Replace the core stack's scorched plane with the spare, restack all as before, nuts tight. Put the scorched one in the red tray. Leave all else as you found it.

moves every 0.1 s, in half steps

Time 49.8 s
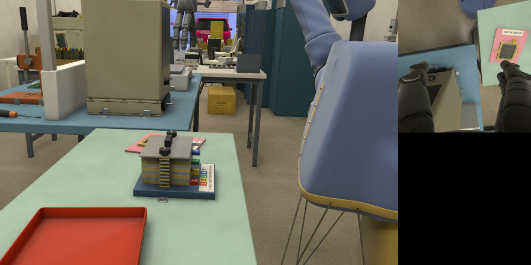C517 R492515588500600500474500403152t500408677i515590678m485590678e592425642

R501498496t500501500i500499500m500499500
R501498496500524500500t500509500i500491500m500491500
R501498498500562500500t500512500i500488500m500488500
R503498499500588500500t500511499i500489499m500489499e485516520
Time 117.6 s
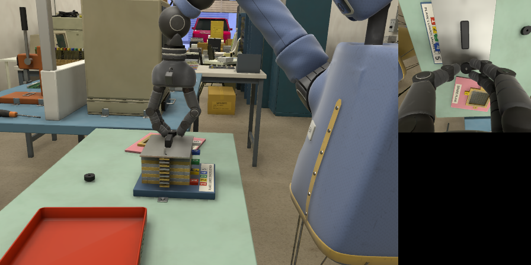C517 R488564468500600500401500513019t500479676i515520677m485521677e521438568

hold
Rt500499500i500501500m500501500
R502496498t500498500i500502500m500502500
R500490498t500497501i500502501
R500486498500504500500i500502501m500502501
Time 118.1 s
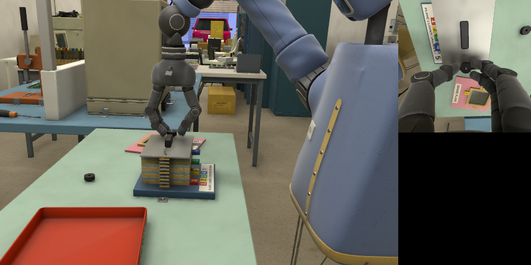C517 R488563468500600500401500513025t500476676i515523678m485523677e521438568

R500486498500522500500e504498504
R502492498500546500500e500502504
R502494498500572500500t500499500e494508504
R502496496500590500500
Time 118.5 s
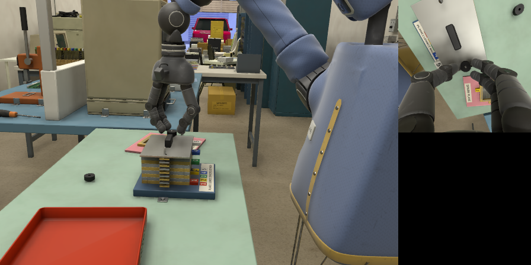C517 R487561468500600500413500550027t500475676i515524678m485524678e522438568

R502496496500598500500e489512507
R502498496500600500500
R502498498500600500500e491512509
R502498498500600500500
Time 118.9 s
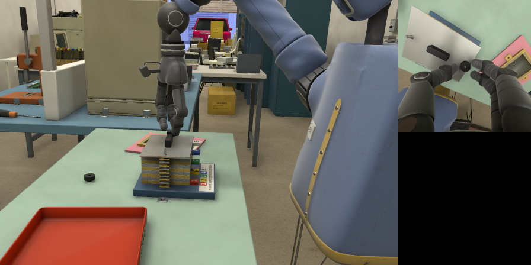C517 R487561468500600500468500595027t500474676i515524678m485524678e520440569

R502498498500600500500e491512509
R500498498500600500500
R500498498500600500500e491512507
R502498498500600500500
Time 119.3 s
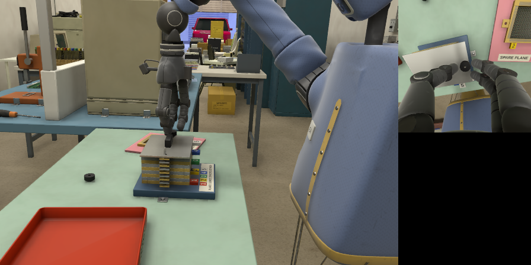C517 R487561468500600500539500592027t500474676i515524678m485524678e518442570

R502498498500600502500
R502498500500600502500e491512509
R500498500500600500500
R502498498500600500500e491512507
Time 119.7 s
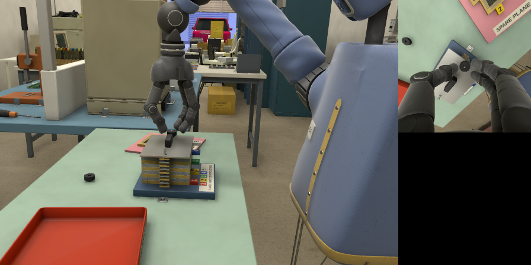C517 R487561468500600500590500543027t500474676i515524678m485524678e516445572

R502498498500600500500
R502498500500600500500e493512507
R502498500500600500500
R502498500500600500500e493512507
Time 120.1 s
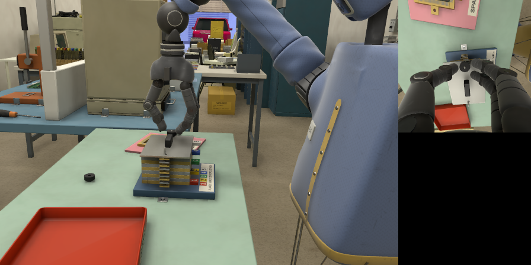C517 R487561468500600500596500473027t500474676i515524678m485524678e514447573

R502498498500600500500
R502498498500600500500e493512507
R504498498500600500500
R504498500500600500500e493510509
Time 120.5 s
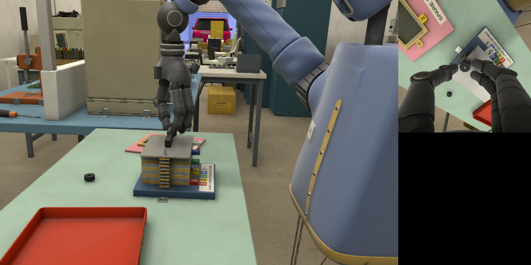C517 R487561469500600500554500416027t500474676i515524678m485524678e512449573

R504498500500600500500
R504498498500600500500e493512507
R504498498500600500500
R504498498500600500500e493512507
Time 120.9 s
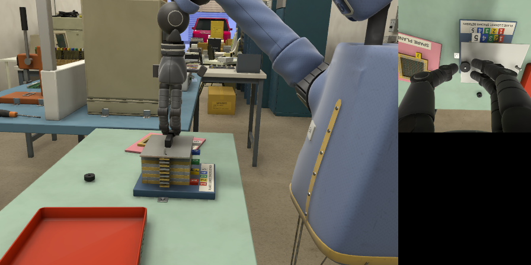C517 R487561469500600500485500401027t500474676i515524678m485524678e511451574

R502498498500600500500
R502498498500592500500e495510506
R502498498500576500500
R504496498500554500500
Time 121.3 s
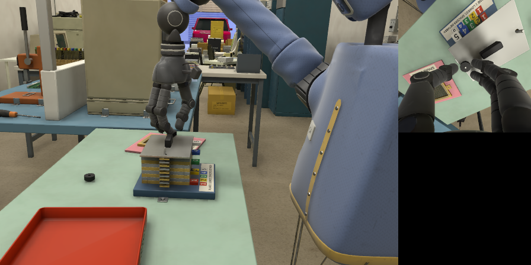C517 R487561469500600500431500428027t500474676i515524678m485524678e509452574

R504498498500526500500
hold
hold
hold
R502508498t500501500i500499500m500498500
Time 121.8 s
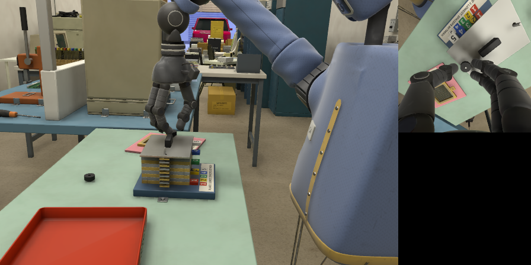C517 R487561469500600500426500432027t500474676i515524678m485524678e509453575

R504516500t500505499i500496499m500495499
R504514500t500505500i500495500m500495500
Rt500504500m500496500
Rt500503499i500498499m500497499
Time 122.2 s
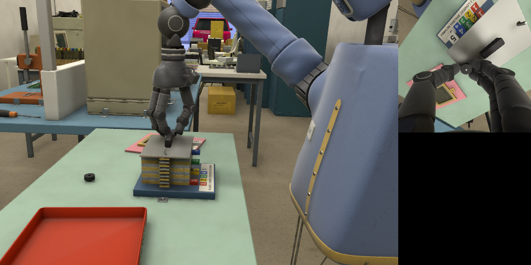C517 R488564469500600500426500432018t500479676i515520678m485520678e507455575

Rt500508496i500494497m500493497
hold
R502498498500496502500
R502498498500478502500t500507498i500493499m500491498e504496504
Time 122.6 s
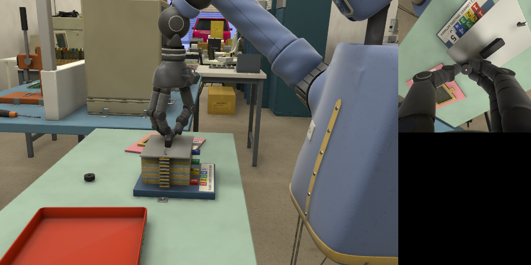C517 R488564469500600500428500430015t500481675i515518677m485519677e507455575

R500496498500454500500
R500496498500428500500t500508497i500493498e506496503
R500498500500410500500t500511496i500492497m500490496
R500498500500402500500i500492497e508494501
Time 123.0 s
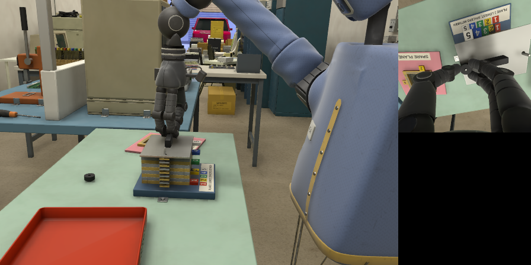C517 R487564469500600499475499403014t500481675i515517677m485518677e509453575

R500498498502400500500t500512496i500491497m500490496
R500498496502400500500t500511496m500490497e506492497
R500498496500400500500
R500498498500398500500t500510496i500493497m500491497e508494501
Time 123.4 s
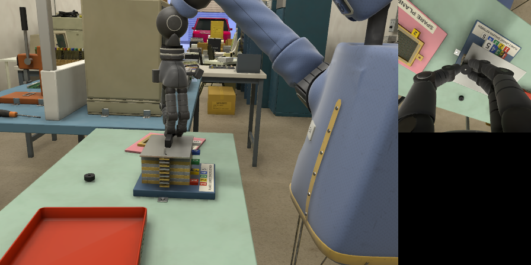C517 R487564469500600500536500407013t500481675i515517677m485518678e510451574

R500498498500398502500t500510497i500493498m500492497
R502498496500400502500t500509497i500494498m500493497e508492497
R501498494502400500500t500508497
R501498494502400500500t500507497i500495498m500494498e506490496
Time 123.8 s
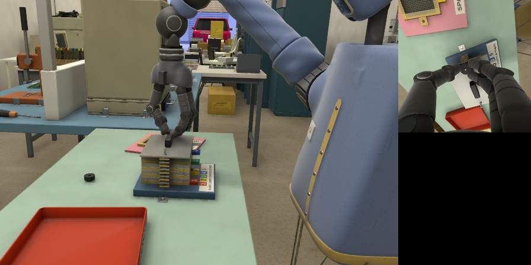C517 R486564468500600500593500463014t500481676i515517677m485518677e512449573

R501498494500400500500
R504496496500400500500e508492501
R504496496500400500500t500508497
R504498496500400502500t500509497m500493498e508490497
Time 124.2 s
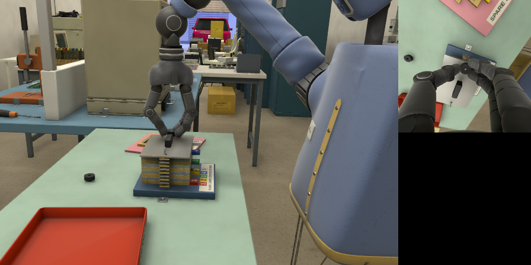C517 R486564468500600500594500534014t500481675i515517677m485518677e513447572

R504498496500400500500
R504498496500400500500e508492497
R504498496500400500500m500494498
R506496496500400502500t500508497e510492499
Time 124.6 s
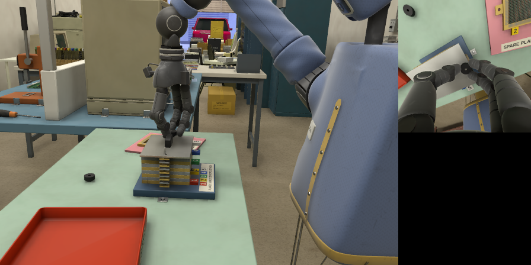C517 R487564468500600500548500588014t500481675i515517677m485518678e515445570

R506498497500400500500t500507498
R506498497500400500500t500506498m500495498e510492499
R506498497500400500500i500495499
R506496497500400500500i500496499e512490499
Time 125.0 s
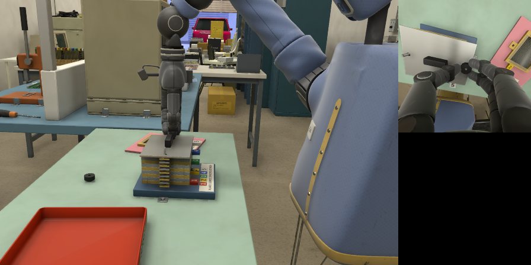C517 R487564468500600500478500598014t500481676i515518678m485518678e517442570

R504498500502400500500t500506498
R504498500502400500500t500505498m500495498
R504498500500400500500e510494503
R504496500500400500500
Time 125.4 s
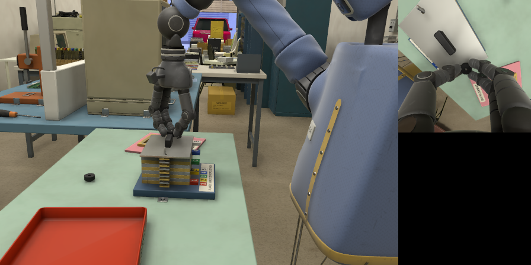C517 R488564468500600500419500558014t500481676i515518678m485518678e519440569

R504494500500408500500
R504494500500424500500e508494503
R502492500500446500500
R502488500t500506498
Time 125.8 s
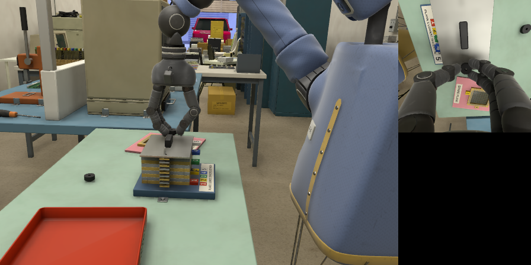C517 R488563468500600500401500513014t500481676i515518678m485518678e521438568

R502488498500494500500i500495498
Rt500505499i500496499
Rt500503499i500497499m500496499
Rm500497499
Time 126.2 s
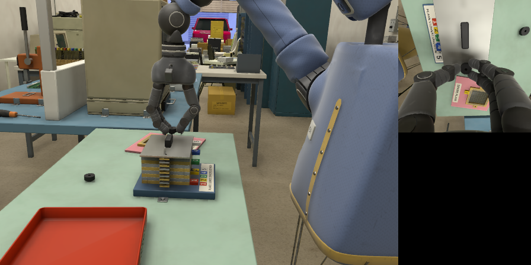C517 R488562468500600500401500513015t500481676i515518678m485518678e522438569

Ri500498499
R502490498t500503499
R502478498
R498464498500502500500
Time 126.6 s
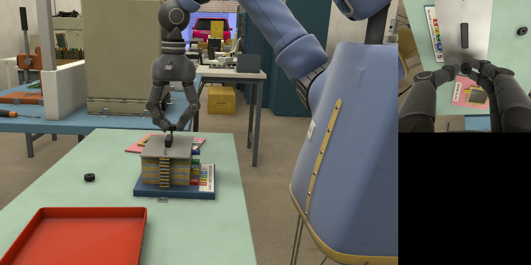C517 R488559468500600500401500513015t500480676i515518677m485518678e523437569

R490454501500508500500t500504499
R468458503500514500500e514490497
R436476505502518500500e497496488
R408494510502520500500e476508482
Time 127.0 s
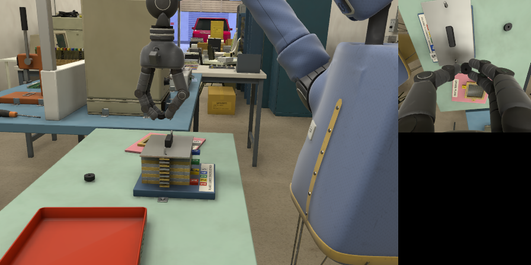C517 R478553469501600500403501523015t500481676i515518677m485518678e525435568

R391504511500520500500e462518481
R383506514500522502500i500497499e460518477
R385506516502522502500t500505498m500496499
R399514513502522504500
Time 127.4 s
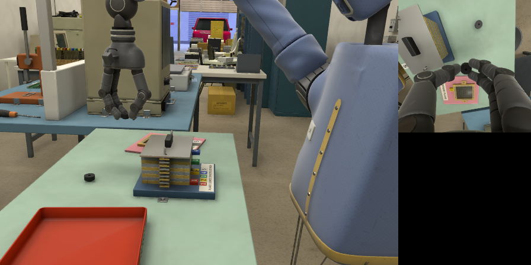C517 R454554473501600500408501538015t500481676i515518677m485518678e517439563

R424532508500520504500
R452560506500520502500
R478588502500520502500
R496604498500520502500e448552506
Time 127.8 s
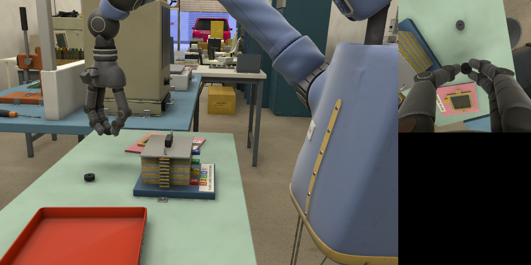C517 R445569474501600500414501551015t500481676i515518677m485519678e507447561

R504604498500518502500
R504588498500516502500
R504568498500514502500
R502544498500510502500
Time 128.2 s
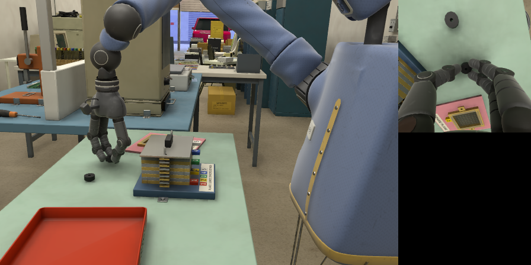C517 R445586474501600500421500561011t500483675i515517677m485517677e498456561

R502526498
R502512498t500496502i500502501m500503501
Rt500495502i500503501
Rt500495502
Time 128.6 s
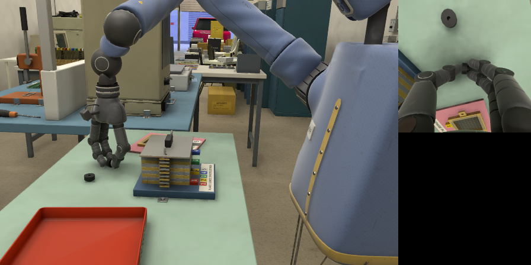C517 R445589474500600500421500561012t500483676i515517677m485517678e497458561

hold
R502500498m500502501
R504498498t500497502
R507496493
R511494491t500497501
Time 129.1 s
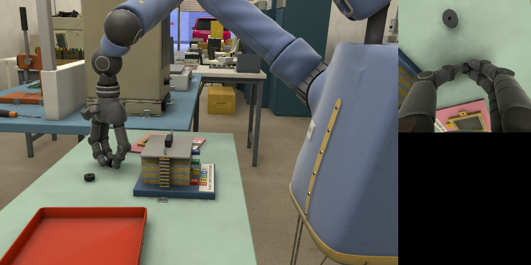C517 R445588473500600500421500561017t500480677i515519678m485519679e497458562

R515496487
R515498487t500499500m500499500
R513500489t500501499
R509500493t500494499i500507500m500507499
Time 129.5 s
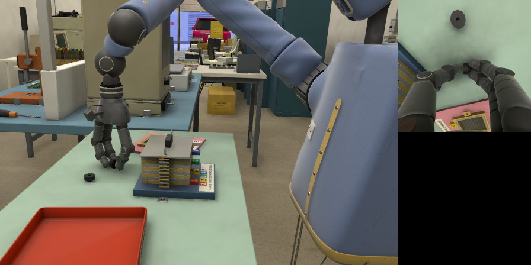C517 R448588471500600500421500561017t500479677i515519678m485519679e496458561

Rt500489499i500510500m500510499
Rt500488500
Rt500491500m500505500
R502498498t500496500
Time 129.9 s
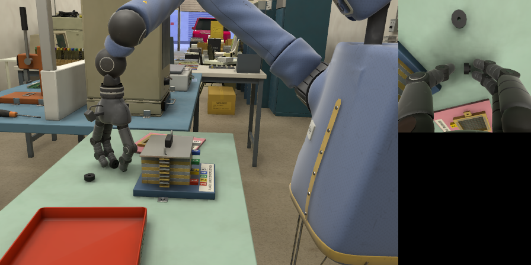C517 R448589471500600500421500561039t500466676i515528678m485528678e496458561

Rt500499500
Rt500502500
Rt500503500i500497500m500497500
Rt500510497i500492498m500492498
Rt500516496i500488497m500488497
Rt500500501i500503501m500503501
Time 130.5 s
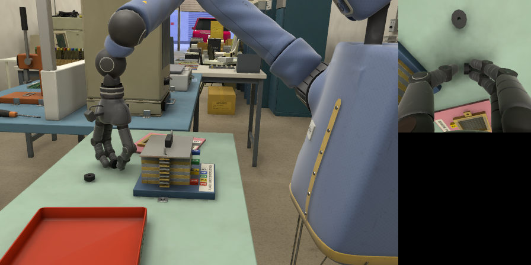C517 R448589471500600500421500561019t500478673i515520676m485520676e496458561

R502496498
R502494498
R502490498
R500488500
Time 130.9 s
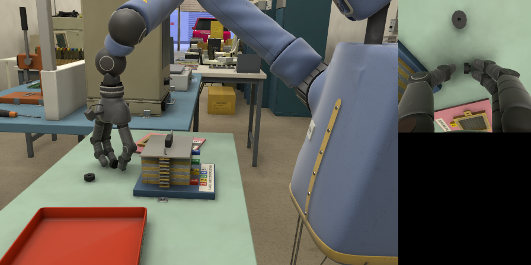C517 R448588471500600500421500561035t500471676i515528678m485528678e497457561

R498488502
R498490500
hold
hold
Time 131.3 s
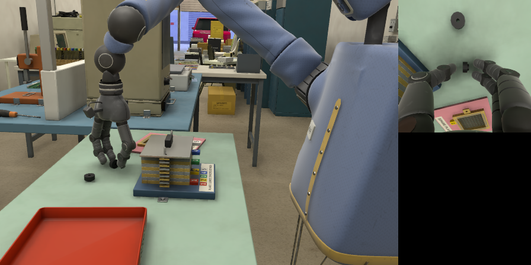C517 R448586471500600500421500561035t500470676i515528678m485528678e497457561

hold
R496498504
R491498509
R489498509e502502504
R491498507e502500502
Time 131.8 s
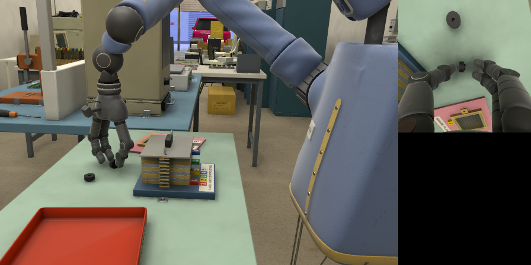C517 R446587473500600500421500561035t500470676i515528678m485528678e498457561

R493496507
R494494504
R494494504
R494494504
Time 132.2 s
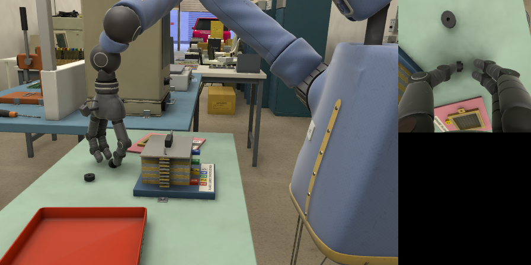C517 R444586474500600500421500561035t500470676i515528678m485528678e498457562

R494494503
R496494502
R496496502
R496496502
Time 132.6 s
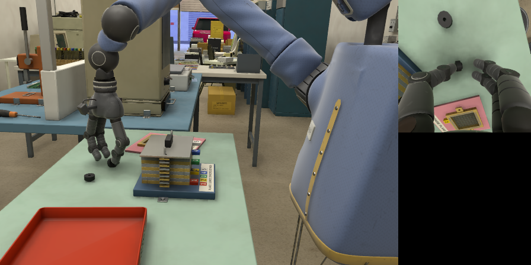C517 R443586475500600500421500561035t500470676i515528678m485528678e498457562

hold
hold
hold
hold
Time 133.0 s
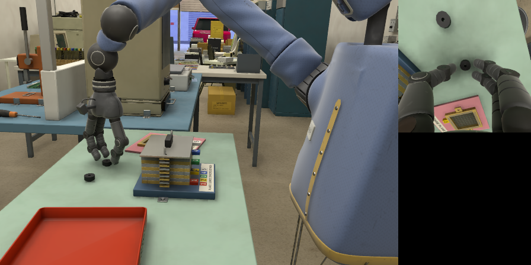C517 R442586476500600500421500561035t500470676i515528678m485528678e498457562

R498496500
R494494503
R492494505
R495496506
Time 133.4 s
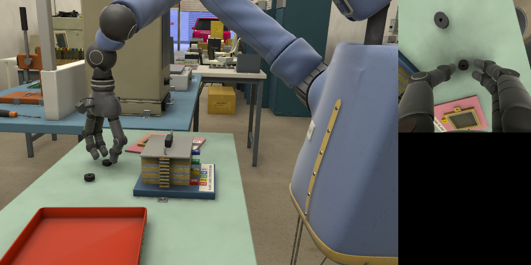C517 R441585476500600500421500561035t500470676i515528678m485528678e498457562

R495496506
R494496504
R492496503
R494498503
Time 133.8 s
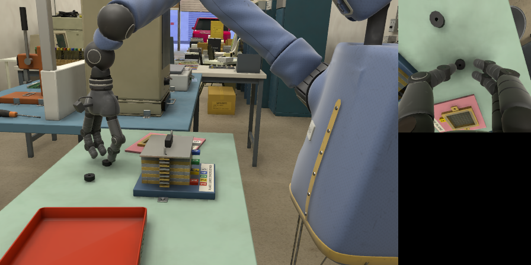C517 R439585478500600500421500561035t500470676i515528678m485528678e498457563

R496498502
R498496502
R498494502
R500494500
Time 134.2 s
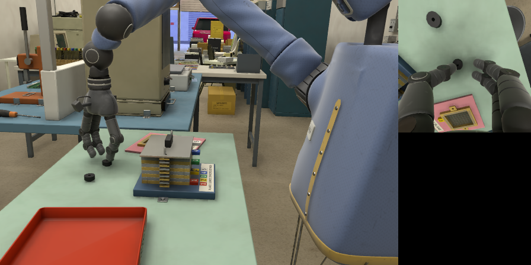C517 R438585479500600500421500561035t500470676i515528678m485528678e498457563

hold
R502496498
hold
hold
R502484498
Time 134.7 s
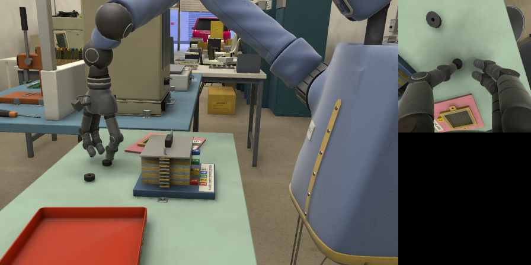C517 R438584479500600500421500561035t500470676i515528678m485528678e499457563

R504468498498498500500t500501500i500499500m500499500
R506450496498494500500
R510438495500490500500
R523420486500484502500e537456491
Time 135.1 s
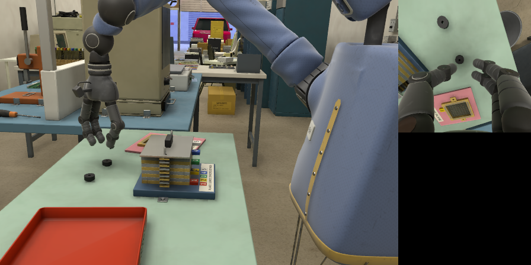C517 R439576478500600499419501558034t500471676i515527678m485527678e503453564

R542406476500478502500
R561406467500472500500
R573420460502472498500
R582444451502472498500
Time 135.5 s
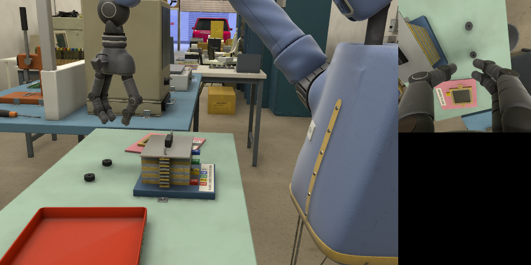C517 R452556471499600499409500540033t500471676i515527678m485527678e513442562

R593464442500472500500
R603478439500472500500e523474488
R607486439500472498500e521476484
R605490439500472498500
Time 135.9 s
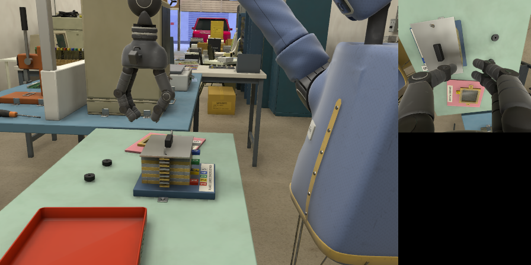C517 R473552460499600500402499521033t500471676i515527678m485527678e519435559

R596496444500474498500
R571512458500476498500
R546532472500480498500
R521544486500488498500
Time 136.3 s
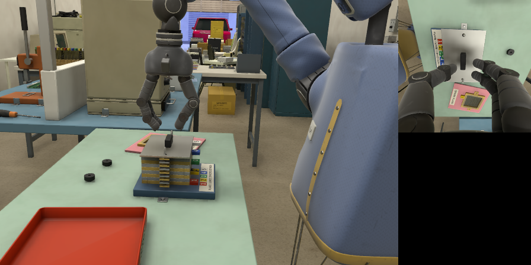C517 R486556452499600500400499505033t500471676i515527678m485527678e519433555

R505544494e476518498
R502534498498498498500e480516502
R504524498
R504512498
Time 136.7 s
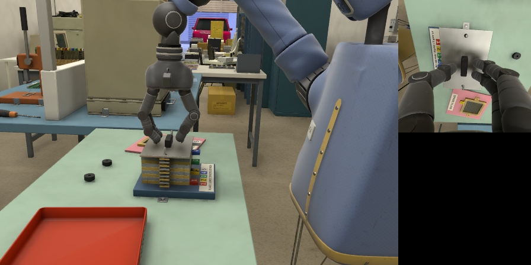C517 R486563452500600499400500504033t500471676i515527678m485527678e515436554

R502506498
hold
hold
hold
R502498496502500500500t500508500i500491500m500491500
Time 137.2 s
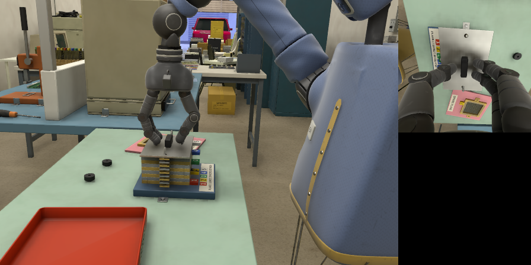C517 R486563452500600499400500504033t500472676i515527678m485527678e515437554

R503498492t500512500i500488500m500488500
Rt500512500i500488500m500488500
Rt500507498i500494498m500494498
Rt500515493i500488495m500487495
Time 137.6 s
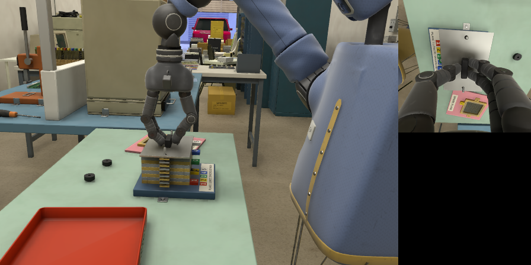C517 R486563451500600500400500504012t500482676i515516678m485516678e514436552

Rt500521489i500484492m500483492
Rt500524488i500481492m500481492
Rt500525487i500479491m500479491
R502496498t500526486i500478490m500478490
R502488498
